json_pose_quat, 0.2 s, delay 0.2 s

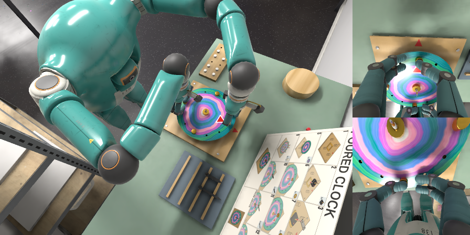R 394 -15 899, 0 2 -100, -8 -100 -2, 14, tips 0 -16 127, 12 15 130, -12 16 130. L 576 6 916, 1 -1 -100, -9 -100 1, 18, tips 0 17 144, 12 -18 147, -12 -18 147. Base. Camera 605 -329 1594, -27 33 -90, 88 46 -10
{"right": {"position": [0.394, -0.015, 0.899], "rotation": [0.012, -0.999, 0.040, -0.002], "gripper": 0.014, "thumb": [0.000, -0.016, 0.127], "index": [0.012, 0.015, 0.130], "middle": [-0.012, 0.016, 0.130]}, "left": {"position": [0.576, 0.006, 0.916], "rotation": [0.005, 0.999, -0.047, 0.007], "gripper": 0.018, "thumb": [0.000, 0.017, 0.144], "index": [0.012, -0.018, 0.147], "middle": [-0.012, -0.018, 0.147]}, "base": [0.000, 0.000, 0.000]}

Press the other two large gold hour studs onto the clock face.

{"right": {"position": [0.393, -0.016, 0.893], "rotation": [0.008, -0.999, 0.040, 0.001], "gripper": 0.016, "thumb": [0.000, -0.017, 0.131], "middle": [-0.012, 0.016, 0.131]}, "left": {"position": [0.577, 0.010, 0.901], "rotation": [-0.005, 0.999, -0.046, 0.002], "gripper": 0.024, "thumb": [0.000, 0.023, 0.147], "index": [0.012, -0.017, 0.146]}}
